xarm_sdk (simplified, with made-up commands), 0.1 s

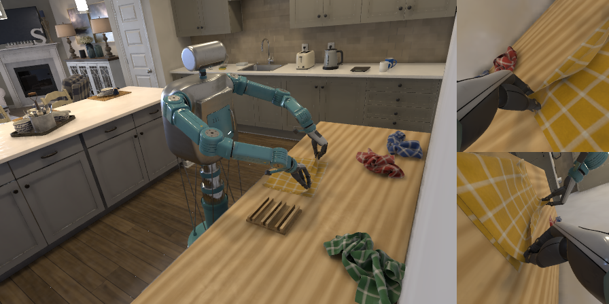R 640 -100 904, 43 6 -90, -2 100 5, 0, tips 14 44 124, 22 48 125, 5 49 125. L 587 191 903, -10 -1 -100, -99 -3 10, 0, tips 15 -45 125, 20 -56 127, 3 -48 126. Base. Camera 1045 -1140 1616, -56 71 -43, 81 57 -11
right.set_servo_cartesian([639.9, -99.9, 904.1, 176.6, 25.3, 179.6])
right.set_gripper_position(0)
right.move_thumb(13.6, 43.9, 124.2)
right.move_index(21.9, 48.4, 125.1)
right.move_middle(4.8, 48.6, 125.3)
left.set_servo_cartesian([586.7, 190.9, 903.3, 174.3, -0.5, -88.5])
left.set_gripper_position(0)
left.move_thumb(15.1, -45.0, 125.1)
left.move_index(20.3, -55.8, 126.8)
left.move_middle(2.8, -48.0, 126.0)
base.move(0.0, 0.0, 0.0)

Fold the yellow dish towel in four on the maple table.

right.set_servo_cartesian([640.2, -99.8, 903.5, 176.6, 25.4, 179.5])
right.move_thumb(17.3, 61.7, 116.9)
right.move_index(19.7, 37.1, 120.2)
right.move_middle(5.0, 42.2, 121.8)
left.set_servo_cartesian([586.6, 190.8, 903.6, 174.4, -0.5, -88.4])
left.move_thumb(17.2, -65.9, 117.2)
left.move_index(19.6, -38.9, 120.1)
left.move_middle(4.4, -40.6, 122.1)
